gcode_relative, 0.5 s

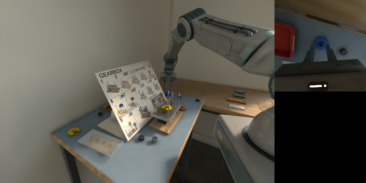R 352 -586 897, 0 0 -100, -100 0 0, 34. Base. Camera 345 320 1231, 24 -90 -37, -97 -25 -1

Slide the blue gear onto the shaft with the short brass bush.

G91 G1 X-3.4 Y1.6 Z-17.9
